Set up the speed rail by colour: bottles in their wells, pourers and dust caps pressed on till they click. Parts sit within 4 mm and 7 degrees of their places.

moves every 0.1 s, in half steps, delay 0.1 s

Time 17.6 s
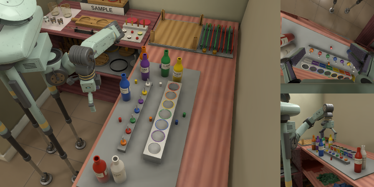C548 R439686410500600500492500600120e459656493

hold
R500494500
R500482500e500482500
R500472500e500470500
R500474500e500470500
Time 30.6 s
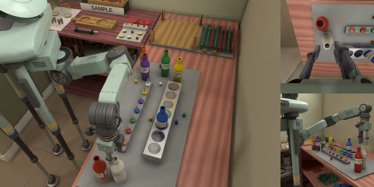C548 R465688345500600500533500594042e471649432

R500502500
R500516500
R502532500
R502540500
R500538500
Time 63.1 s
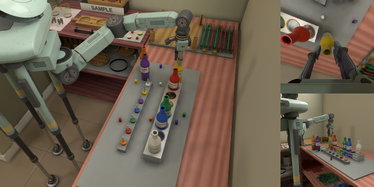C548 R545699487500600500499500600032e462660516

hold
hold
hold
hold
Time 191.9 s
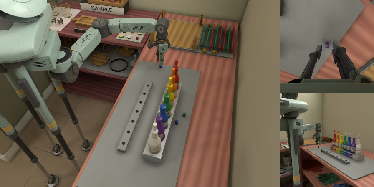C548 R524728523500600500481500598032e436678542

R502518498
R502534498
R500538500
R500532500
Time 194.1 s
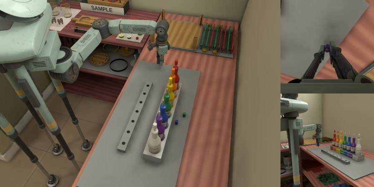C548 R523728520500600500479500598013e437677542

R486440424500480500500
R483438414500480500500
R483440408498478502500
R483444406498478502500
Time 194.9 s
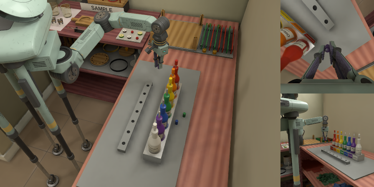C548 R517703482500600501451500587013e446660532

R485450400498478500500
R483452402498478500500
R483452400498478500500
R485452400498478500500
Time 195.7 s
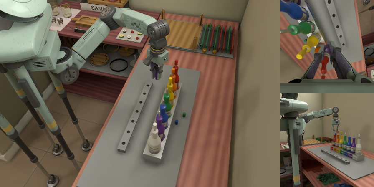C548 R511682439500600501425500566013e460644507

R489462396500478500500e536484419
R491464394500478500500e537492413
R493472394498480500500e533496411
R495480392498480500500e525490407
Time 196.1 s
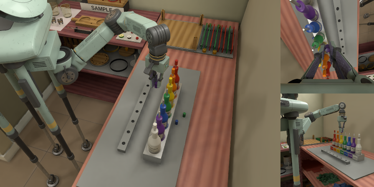C548 R508674416500600500415499553013e468642488

R497484394500478498500
R501492404500478498500
R505500416498480498500
R506506440498486498500
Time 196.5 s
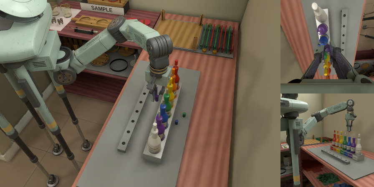C548 R508671394499600501408499539013e471640468

R505506460500492498500
R503504480500496500500
R502502494
R502500500498500500500
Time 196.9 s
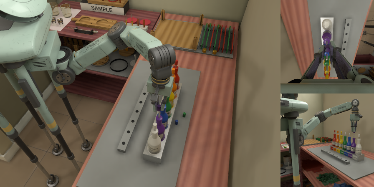C548 R509672386500600501406500534013e472641463

hold
hold
R500506500
R502514502
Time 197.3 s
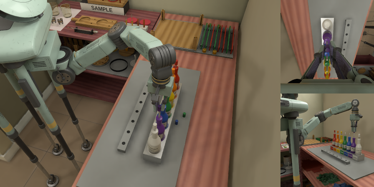C548 R509672386500600500406500534013e472641463

R502524502
R502534500
R502540500
R500540500
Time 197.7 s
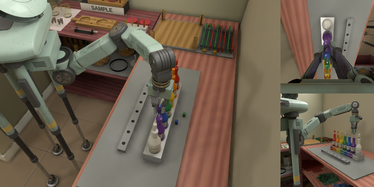C548 R510678387500600500406500534013e474644465

R500536500
R500540500
R502540500502500502500
hold
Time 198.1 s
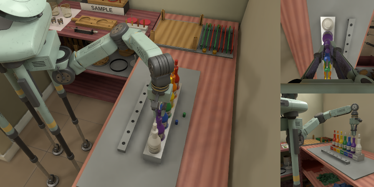C548 R510683387501600499406501534014e474645467

R500504500
R500488500
R500474500
R498464502
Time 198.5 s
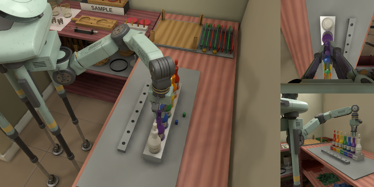C548 R510683387500600500406500534012e474645466

R498474500
hold
R500496500
R500494500
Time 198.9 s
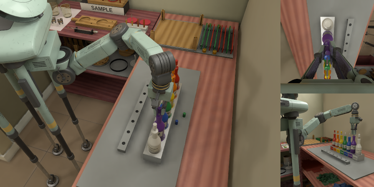C548 R510679387500600500406500534012e473643465

hold
hold
R500510500
R500522500
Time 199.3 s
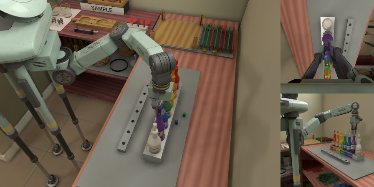C548 R510679387500600500406500534012e473644465

R500522502
R500514500
R500504500
hold
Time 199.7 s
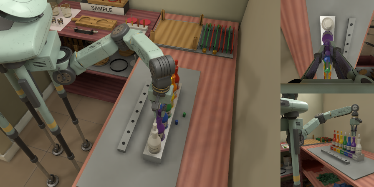C548 R510683387500600500406500534012e474645466

hold
R500500500500500500520
hold
hold
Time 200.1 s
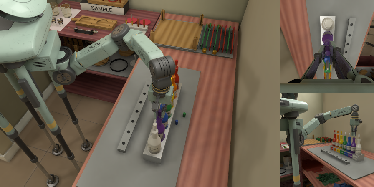C548 R510684387500600500406500534012e474645466

hold
hold
hold
hold
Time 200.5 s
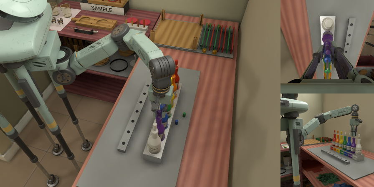C548 R510683387500600500406500534026e474645466

hold
hold
hold
R500484500
R500468504
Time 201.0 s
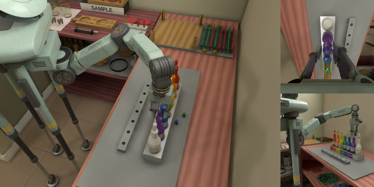C548 R510683387500600500406500534032e474645466

R508452516
R523450529
R543456539
R559474542
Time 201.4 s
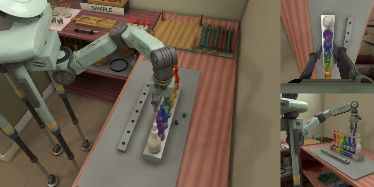C548 R513673391500600500406500534032e472642466

R569498544
R575522546
R574546550
R568568550
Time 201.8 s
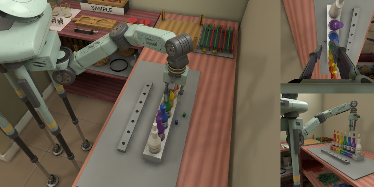C548 R528674401500600500406500534032e475646466

R555584546
R545594545
R535596541
R527600541
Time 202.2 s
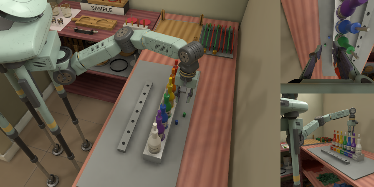C548 R540692411500600500406500534032e478655474

R523602539
R521600537
R519594533
R515586530
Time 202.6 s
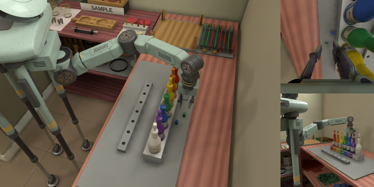C548 R545714420500600500406500534032e480665482

R511564524
R506540514
R502520508
hold
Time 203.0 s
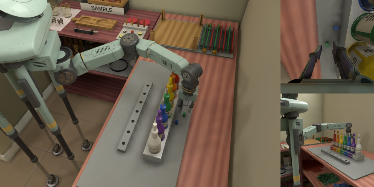C548 R547727424500600500406500534032e481670486

hold
hold
hold
Re498490498
Re494468494
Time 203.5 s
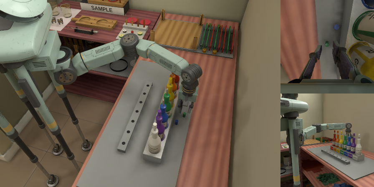C548 R547727424500600500406500534032e480669486

Re490450488
Re488444484
Re485444480
Re485444474
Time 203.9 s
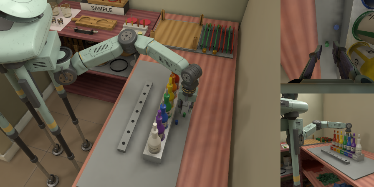C548 R547727424500600500406500534032e478658482

Re485448472
Re485452470
Re485456466
R500500500e485460464
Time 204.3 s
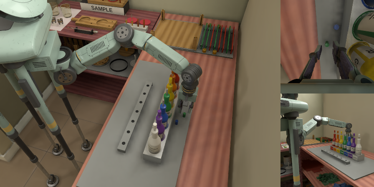C548 R547727424500600500406500534032e475648476

Re485466468
hold
R500500500
hold
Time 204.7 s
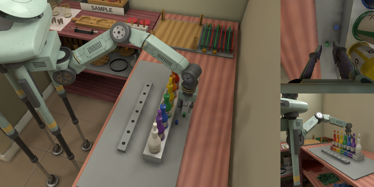C548 R547727424500600500406500534032e473643472

hold
hold
R500514500
R500530498e510524514
R500536498e515532520
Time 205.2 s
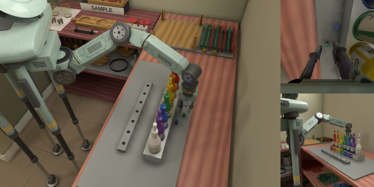C548 R547729424500600500406500534032e474646473

R500534500e515532520
R500526500e510526516
R500518500e506518510
R500510500
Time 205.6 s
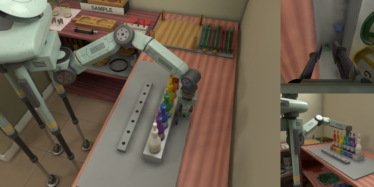C548 R547735424500600500406500534032e476651476

hold
hold
R500500500500500500467
hold
hold
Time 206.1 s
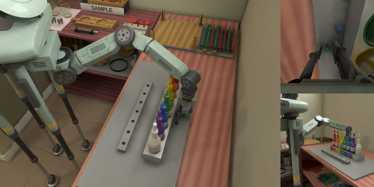C548 R547736424500600500406500534031e476652476

hold
hold
hold
hold
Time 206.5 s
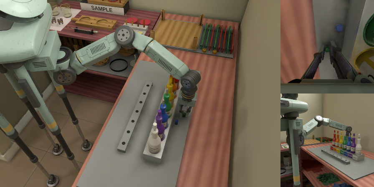C548 R547736424500600500406500534013e476652476

hold
hold
hold
R500478498e498500508
R500452498e496498514
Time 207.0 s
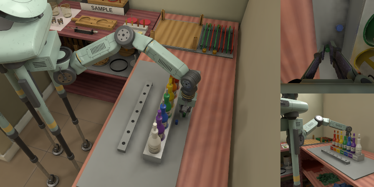C548 R547736424500600500406500534013e476652477

R500428502e497500518
R498410500500498500500e497504520
R494398500500492500500e498502516
R488394498500484500500e500500510
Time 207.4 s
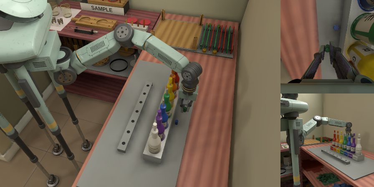C548 R546719424501600500405501532013e475652481

R482394497500474502500e498498506
R476396497500468502500e498494500
R470400495500464500500e490476496
R466408493502462500500e484464492
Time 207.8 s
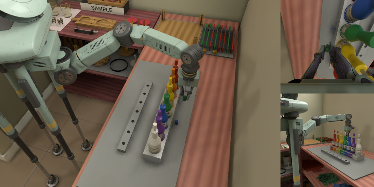C548 R542696423500600499401500513013e474649482

R462416491502464500500e486472494
R458424489500464502500e486474498
R454438491500464502500e484476504
R452452489500464502500e488484508
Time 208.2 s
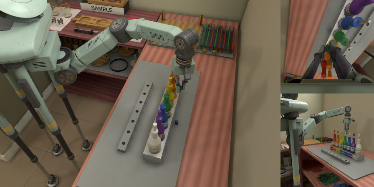C548 R533678421500600500401500485013e471643482

R452468489500464500500e488490514
R452482489500466500500
R460494491500474502500
R472500493500484502500e498502510
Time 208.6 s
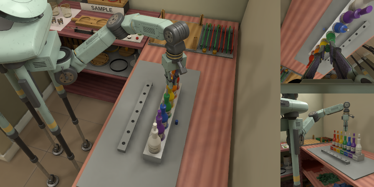C548 R523672419501600500408501461013e468640485

R486502496
hold
hold
R500500500
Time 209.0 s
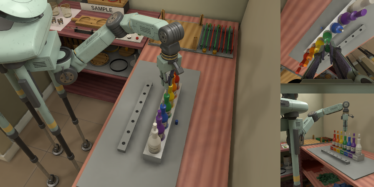C548 R520672418500600500410500456013e468641486

R500502500
R502506498
R504512498
R502524498
R500532500
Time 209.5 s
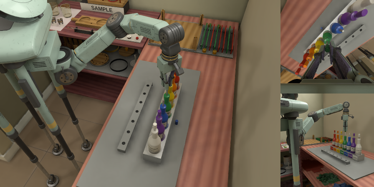C548 R521674418500600500410500456013e469642486

R500538500
R500540500
R500538500
R500540500
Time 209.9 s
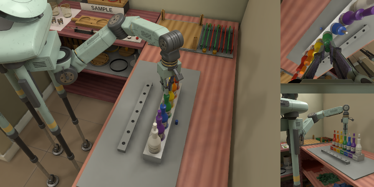C548 R520680418501600500410501456013e469644488

R502540500
hold
R502504500
R500486500
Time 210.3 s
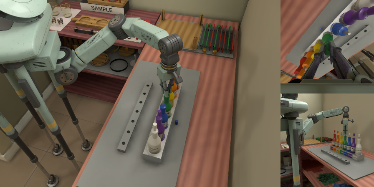C548 R521684418501600500410501456013e470645489

R500472500
R498464500
R498476500
R500488500
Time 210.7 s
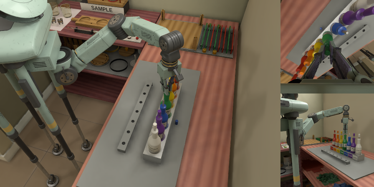C548 R521679418500600500410500456012e469643487

hold
hold
hold
R500512500
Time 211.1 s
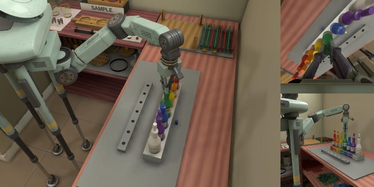C548 R521679418500600500410500456012e469643487

R500524500
R500524500
R500514500
R500506500
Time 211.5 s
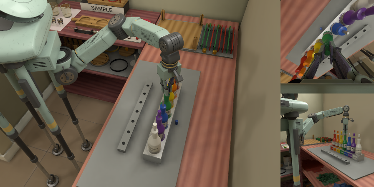C548 R521683418500600500410500456012e470645489

R500500502
hold
hold
hold
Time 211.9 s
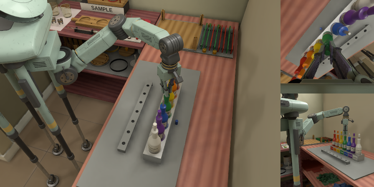C548 R521684418500600500410500456012e470645489

R500498500500500500520
R500500500
hold
hold
